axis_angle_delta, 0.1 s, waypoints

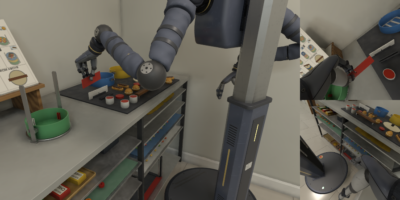R 118 -201 810, -38 7 -92, 63 74 -21, 96, tips 15 -12 123, 21 106 124, 4 106 125, -13 107 122, -28 104 102. L 355 519 971, -2 3 -100, -85 -53 0, 0, tips 16 -38 124, 24 -55 125, 7 -52 126, -10 -41 59, -21 -40 53. Base. Camera -576 800 1253, 77 -51 -39, -55 -84 0

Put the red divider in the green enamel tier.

right position: 0.0 0.0 0.0; rotation: 0.26 0.96 -0.04 0.5; thumb: 0.0 0.0 0.0; index: 0.0 0.0 0.0; middle: 0.0 0.0 0.0; ring: 0.0 0.0 0.0; little: 0.0 0.0 0.0
left position: -2.3 2.0 0.9; rotation: -0.04 0.45 -0.89 0.4; gripper: 0.0; thumb: 0.0 -0.7 -0.2; index: -0.1 0.2 -0.1; middle: -0.1 0.4 -0.2; ring: 0.0 0.0 0.0; little: 0.0 0.0 0.0
base: 0.0 0.0 0.0
